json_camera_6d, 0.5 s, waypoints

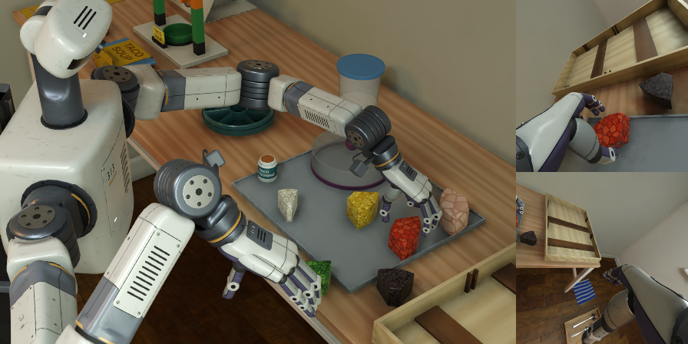R 17 173 1152, 1 81 59, 100 5 -8, 96, tips 15 -12 123, 21 106 124, 4 106 125, -13 107 122, -28 104 102. L 306 105 1677, 0 81 59, -90 -25 35, 70, tips 15 -4 125, 24 -89 125, 6 -90 125, -10 -40 67, -21 -39 60. Base. Camera 1156, -1 -81 -59
{"right": {"position": [0.017, 0.173, 1.152], "rotation": [0.098, -0.591, 0.801, 0.995, 0.052, -0.083], "gripper": 0.096, "thumb": [0.015, -0.012, 0.123], "index": [0.021, 0.106, 0.124], "middle": [0.004, 0.106, 0.125], "ring": [-0.013, 0.107, 0.122], "little": [-0.028, 0.104, 0.102]}, "left": {"position": [0.306, 0.105, 1.677], "rotation": [-0.434, 0.536, -0.725, -0.901, -0.254, 0.352], "gripper": 0.070, "thumb": [0.015, -0.004, 0.125], "index": [0.024, -0.089, 0.125], "middle": [0.006, -0.090, 0.125], "ring": [-0.010, -0.040, 0.067], "little": [-0.021, -0.039, 0.060]}, "base": [0.000, 0.000, 0.000]}

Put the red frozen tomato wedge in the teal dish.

{"right": {"position": [0.017, 0.173, 1.152], "rotation": [0.097, -0.591, 0.801, 0.995, 0.052, -0.083], "gripper": 0.096, "thumb": [0.015, -0.012, 0.123], "index": [0.021, 0.106, 0.124], "middle": [0.004, 0.106, 0.125], "ring": [-0.013, 0.107, 0.122], "little": [-0.028, 0.104, 0.102]}, "left": {"position": [0.306, 0.124, 1.691], "rotation": [-0.433, 0.536, -0.725, -0.901, -0.253, 0.351], "gripper": 0.071, "thumb": [0.015, -0.004, 0.125], "index": [0.023, -0.089, 0.125], "middle": [0.006, -0.089, 0.125], "ring": [-0.010, -0.041, 0.066], "little": [-0.021, -0.039, 0.060]}, "base": [0.000, 0.000, 0.000]}
